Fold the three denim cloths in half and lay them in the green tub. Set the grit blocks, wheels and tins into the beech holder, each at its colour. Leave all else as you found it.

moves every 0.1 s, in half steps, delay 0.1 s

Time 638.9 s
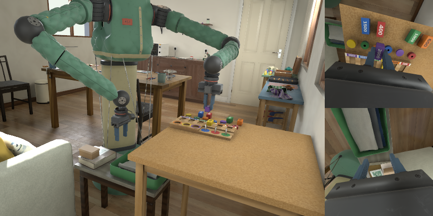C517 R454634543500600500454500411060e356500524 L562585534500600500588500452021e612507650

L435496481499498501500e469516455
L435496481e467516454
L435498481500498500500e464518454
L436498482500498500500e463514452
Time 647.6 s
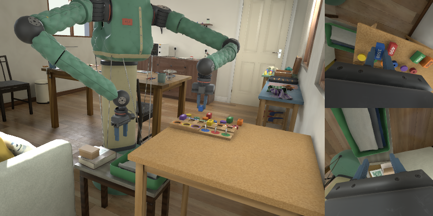C517 R454634543500600500454500411060e356500524 L557588550500600500593500464021e616509660

L471488446500506500500
L473494445499506499500
L471496446497506500500
L471496449499506501500
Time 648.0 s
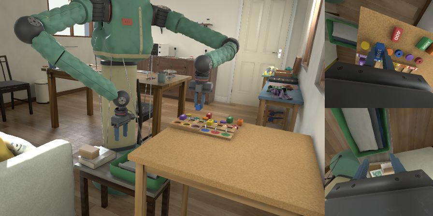C517 R454634543500600500454500411060e356500524 L552585539500600501592500460021e611509649

L473496448500506500500
L471498446e459502437
L473502448499504499500
L476506453
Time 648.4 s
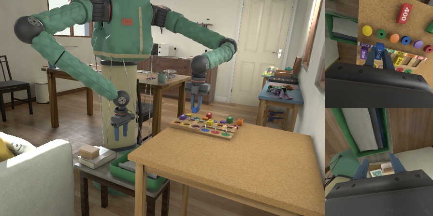C517 R453634543500600500454500411060e356500524 L546585528500600501590500456021e604510638

L481520468
L491528483499502501500
L497528494
L499518501
